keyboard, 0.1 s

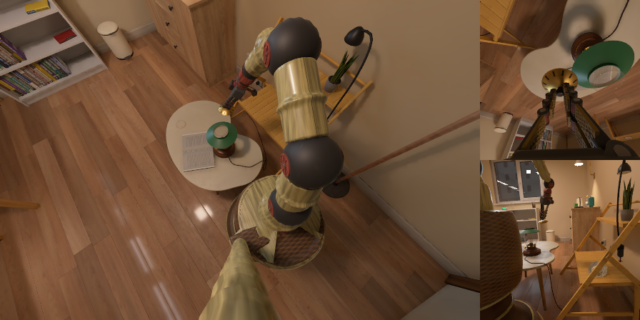R -70 778 651, -44 89 7, -12 2 -99, 16. Base. Camera 1185, 0 93 37, 100 0 0

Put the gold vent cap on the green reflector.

> a8 r5 s21 q3 x7
